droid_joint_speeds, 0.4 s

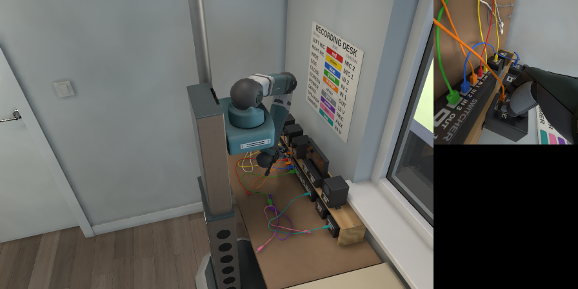R joints -43 102 116 -108 -71, 331 220 140, 89 6 -46, -4 100 5, 7, tips 14 31 124, 15 60 126, 7 45 63. Torso joints 894. Base. Camera -205 -1003 1219, 11 79 -60, 98 -20 -9

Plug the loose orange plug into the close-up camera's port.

[0.03, -0.02, -0.02, 0.04, 0.00, 1.00, 0.000, 0.000, 0.000, 0.000, 0.000, 0.000, 0.000, 0.000, 0.000, 0.000, -0.001, 0.000, 0.002]
